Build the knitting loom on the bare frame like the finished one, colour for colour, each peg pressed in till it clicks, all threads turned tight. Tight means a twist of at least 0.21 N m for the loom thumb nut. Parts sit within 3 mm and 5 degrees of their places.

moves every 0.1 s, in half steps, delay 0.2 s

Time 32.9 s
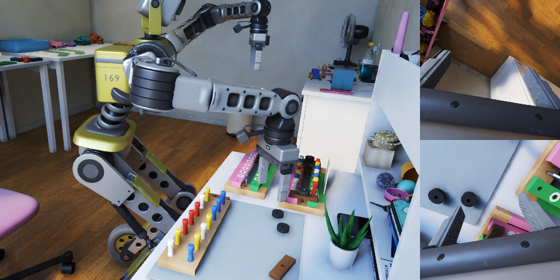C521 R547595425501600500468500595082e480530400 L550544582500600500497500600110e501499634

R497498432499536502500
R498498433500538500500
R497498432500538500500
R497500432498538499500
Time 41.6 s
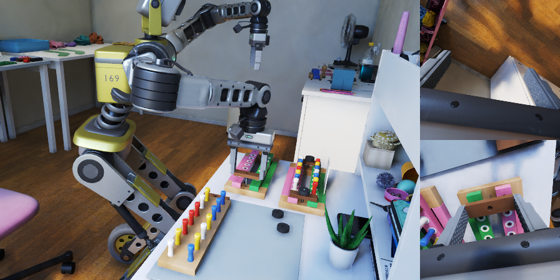C521 R534596448500600500406500533067e481530400 L550544582500600500497500600110e501500634

R500522500
R500524500
R500518500500500500512
R500510500
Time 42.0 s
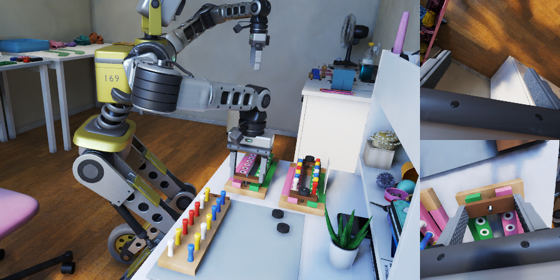C521 R534599448500600500406500533067e482530400 L550544582500600500497500600110e501500634

hold
hold
R498496499
R493478495
R484460491
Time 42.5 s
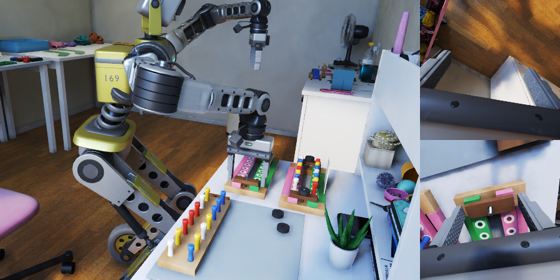C521 R534601448500600500406500533079e482530400 L550544582500600500497500600110e501500634

R456466472500498500500
R430484453
R421498449500498500500
R429504455500496500500
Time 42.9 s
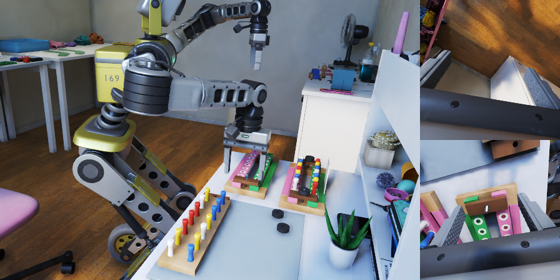C521 R530595445500600500405500532079e475532398 L550544582500600500497500600110e501500634

R451514468e429530506
R474522484e467518506
R492518494e489508502
R497506498
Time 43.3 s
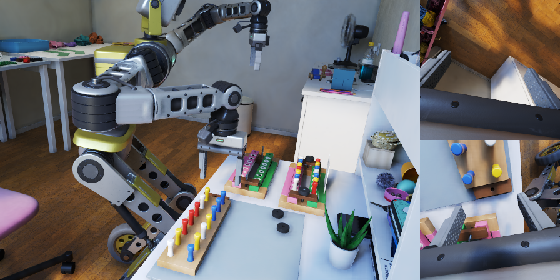C521 R515595435501600501405500531079e453540398 L550543582500600500497500600110e501500634

hold
hold
R500514500
R500528500
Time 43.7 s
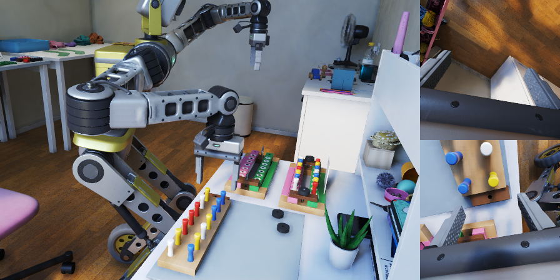C521 R514597435500600500405500530079e451541398 L550544582500600500497500600110e501500634

R500534500
R502534501
R499528502
R500520500
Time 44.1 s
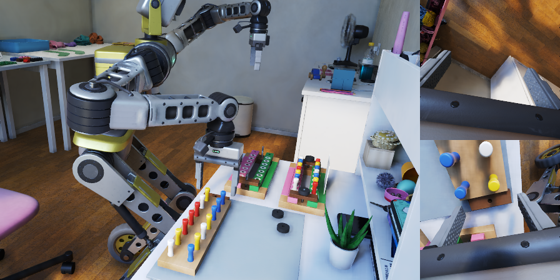C521 R514602435500600500405500530079e452540398 L550544582500600500497500600110e501500634

R500512500
hold
hold
R500498500500500500460
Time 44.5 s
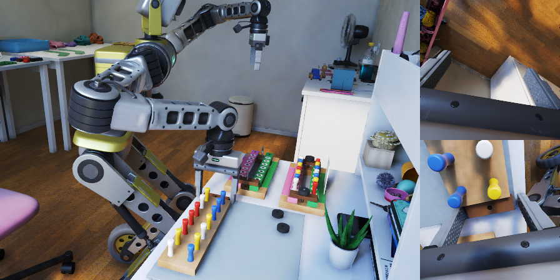C521 R514607435500600500405500531079e453540398 L550544582500600500497500600110e501500634

R500500500500500500460
R500500500500500500460
R500500500500500500490
R500500500500500500490
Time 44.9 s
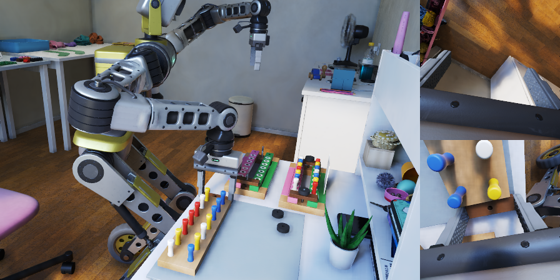C521 R514607435500600500405500531067e453540398 L550544582500600500497500600110e501500634

R500500500500500500490
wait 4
R500474500
R500446503
R510426517
R521420537
R535442561
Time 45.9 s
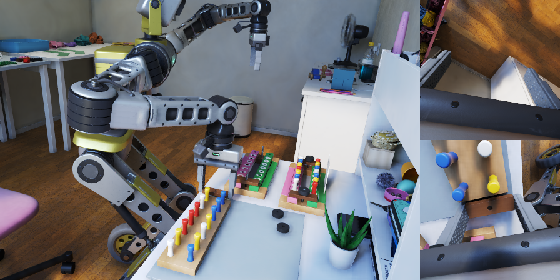C521 R514601435500600500405500531067e452540398 L550544582500600500497500600110e501500634

R547472582
R555490592500502500500
R554496594e627444531
R554498594
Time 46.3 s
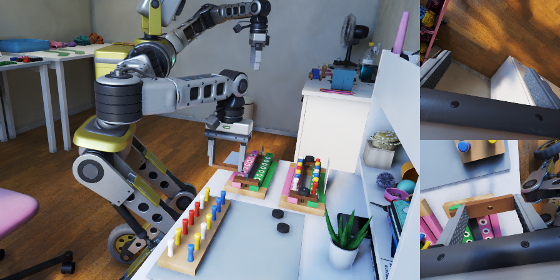C521 R521589447500600500405500531067e469534397 L550543582500600500497500600110e501500634

R556498594
R555498595
R554498594
R555498592501502498500e587476578
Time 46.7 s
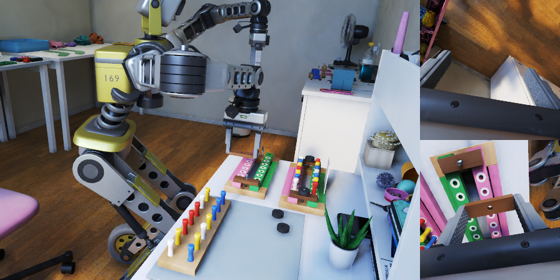C521 R533588467500600499405500531067e497523407 L550543582500600500497500600110e501500634

R555498592
R551496587
R543498577
R531506554
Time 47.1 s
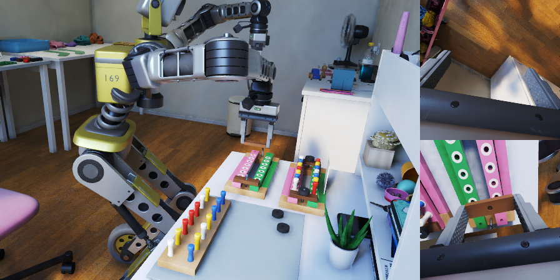C521 R545588488500600500405500532067e516518424 L550544582500600500497500600110e501500634

R520512531
R510510514
hold
hold
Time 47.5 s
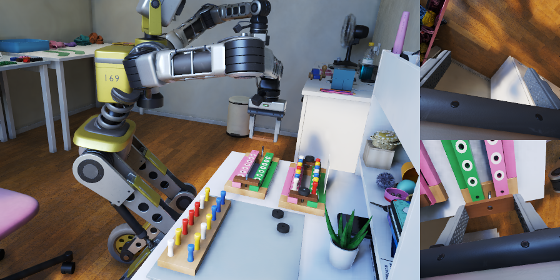C521 R552589500500600500405500532067e525518435 L550544582500600500497500600110e501500634

hold
hold
hold
R498500499
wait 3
R501510498
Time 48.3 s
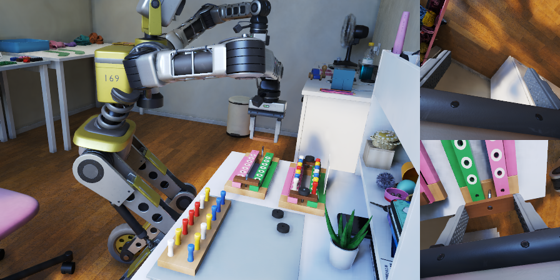C521 R552589501500600500405500532067e525518436 L550544582500600500497500600110e501500634

R501522498
R500524500
R500518500
R500516500
R500516500
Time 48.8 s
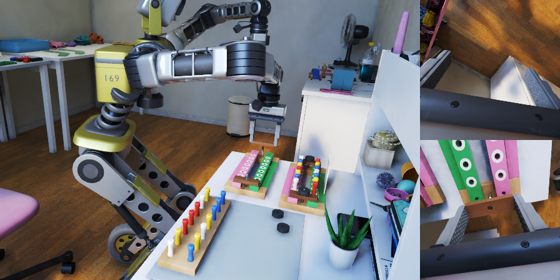C521 R553593501500600500405500532067e526520436 L550544582500600500497500600110e501500634

hold
hold
hold
R500512500
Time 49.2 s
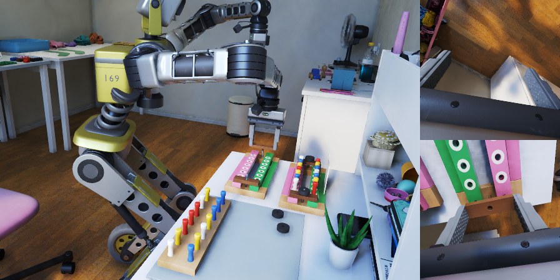C521 R553596501500600500405500532067e526522436 L550544582500600500497500600110e501500634

R500522500
R498524499
R500518500500502500512
R500510500
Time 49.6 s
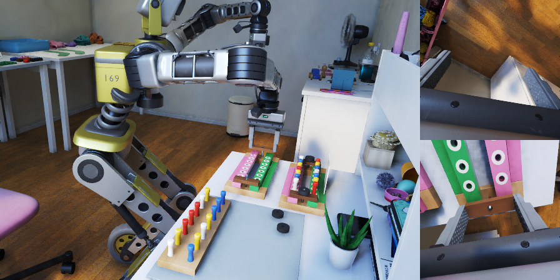C521 R553598501500600500405500532067e526523436 L550544582500600500497500600110e501500634

hold
hold
R498496499
R500478493e493482493
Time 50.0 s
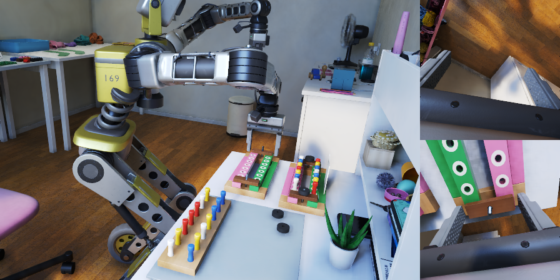C521 R552600501500600500406500533079e527524437 L550544582500600500497500600110e501500634

R501458481
R500464448
R498480413500498500461
R498494396
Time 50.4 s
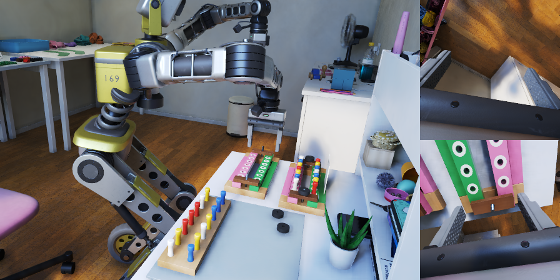C521 R552595497501600500406500533079e525521435 L550544582500600500497500600110e501500634

R499500394
R499502394499500502500e437506436
R497502393
R499502394
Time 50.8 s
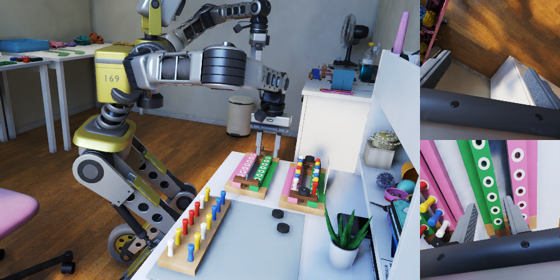C521 R552593475500600500405500532040e513522419 L550543582500600500497500600110e501500634

R499502394
R499502394
R499502394
R499502394
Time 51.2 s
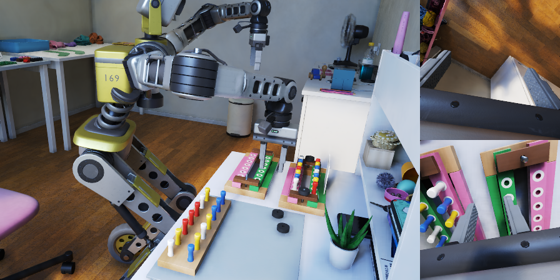C521 R551594452500600500405500532040e499525407 L550544582500600500497500600110e501500634

R498500396
R498502403
R498504416
R499514443
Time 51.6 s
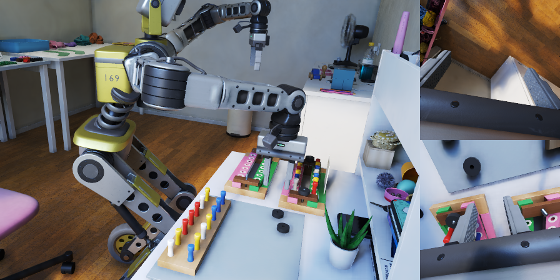C521 R551594429500600500405500532040e486529401 L550544582500600500497500600110e501500634

R499520470
R501516488
hold
R500500500
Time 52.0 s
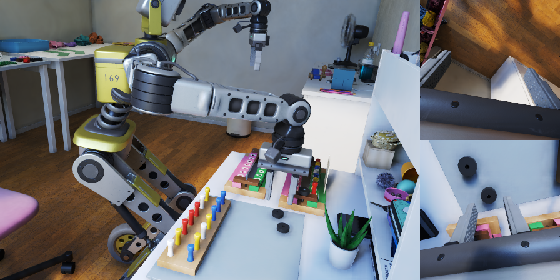C521 R550597418500600500405500532040e482531400 L550544582500600500497500600110e501500634

hold
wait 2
R500514500
R500526500
R500534500
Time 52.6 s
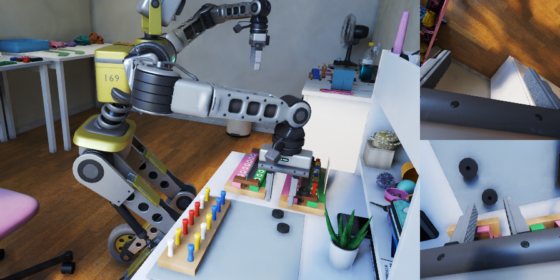C521 R551597418500600500405500532040e482531400 L550544582500600500497500600110e501499634

R502532501e509498504
R500526500e509496504
R500518500
R500510500
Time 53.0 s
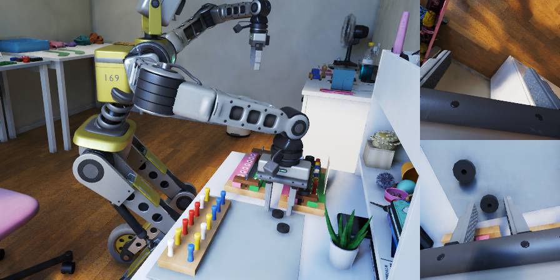C521 R551604418500600500405500532040e483531400 L550543582500600500497500600110e501499634

hold
hold
R500500500500500500460
hold
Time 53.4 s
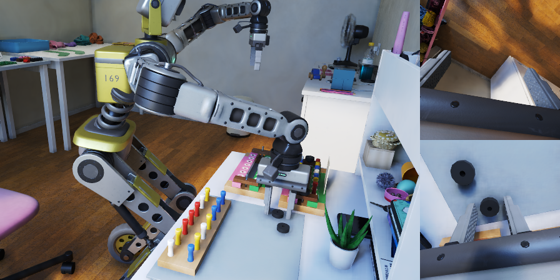C521 R551606418500600500405500532040e484531400 L550543582500600500497500600110e501500634

hold
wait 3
R500476500
R499450502
R501428516
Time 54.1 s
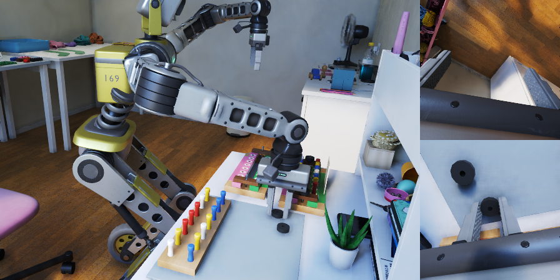C521 R551606418500600500405500532027e484531400 L550544582500600500497500600110e501500634

R500422534
R502440563
R502468587
R501486599
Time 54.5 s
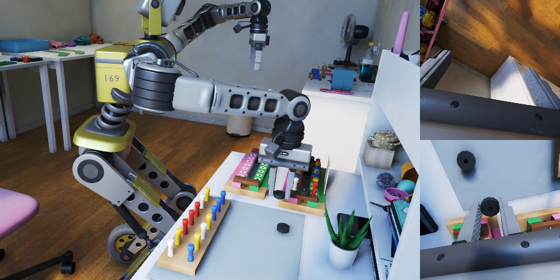C521 R551593422500600500405500532027e482529400 L550544582500600500497500600110e501500634

R501494603e548478522
R501498603e554474528
R502498602
R501498603
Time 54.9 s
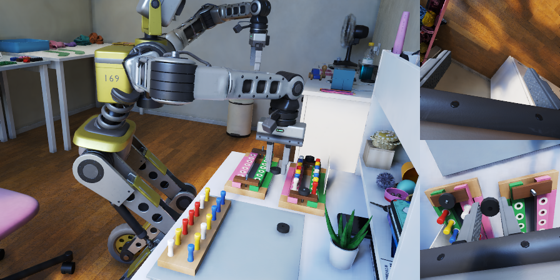C521 R551588442500600500405500532027e491526403 L550544582500600500497500600110e501500634

R502498604
R502498604
R502498602
R502498602e563482564
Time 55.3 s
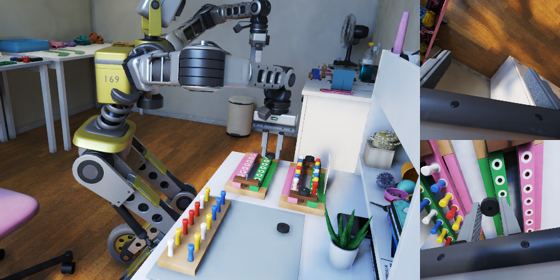C521 R552587465500600499405500532027e504521412 L550543582500600500497500600110e501500634

R502498602e559482569
R500498593e550488565
R501500582e541494560
R501504557
